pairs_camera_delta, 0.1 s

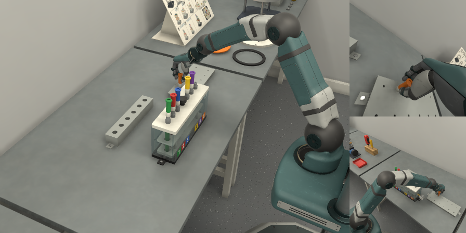R 24 -164 1632, -5 76 65, -65 -52 56, 16, tips 16 31 124, 24 63 125, 6 61 125. Base. Camera 938, 2 -79 -62

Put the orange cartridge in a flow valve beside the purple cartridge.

rotation rx=+0.0 ry=-0.1 rz=+0.0 grip=-7 thumb thumb_x=+0 thumb_y=+3 thumb_z=+0 index index_x=+0 index_y=-5 index_z=+0 middle middle_x=+0 middle_y=-5 middle_z=+0 | base forward=+0 left=+0 turn_left=+0.0
